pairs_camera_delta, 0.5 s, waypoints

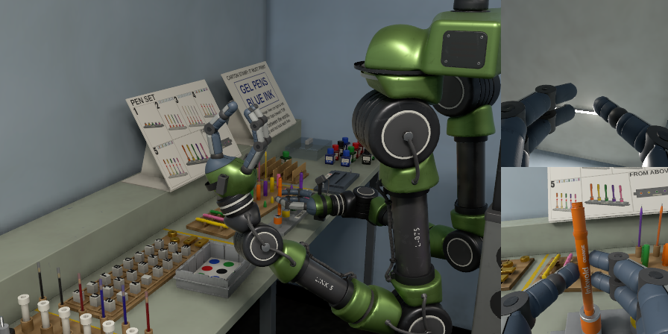R 91 90 1680, -89 -13 43, 45 -27 85, 8, tips 0 -13 145, 12 12 147, -12 12 147. L -15 -87 936, 17 -89 -43, -92 -30 26, 16, tips 0 17 145, 12 -16 146, -12 -16 147. Base. Camera 1545, 0 -95 -30

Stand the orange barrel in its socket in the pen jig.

R: position x=-4 y=+4 z=+4 rotation rx=-0.7 ry=+0.0 rz=+0.0 grip=-8 thumb thumb_x=+0 thumb_y=+3 thumb_z=-1 index index_x=+0 index_y=-3 index_z=-1 middle middle_x=+0 middle_y=-2 middle_z=-1 | L: position x=+0 y=+0 z=-1 rotation rx=+0.1 ry=+0.0 rz=+0.0 thumb thumb_x=+0 thumb_y=+0 thumb_z=+0 index index_x=+0 index_y=+0 index_z=+0 middle middle_x=+0 middle_y=+0 middle_z=+0 | base forward=+0 left=+0 turn_left=+0.0
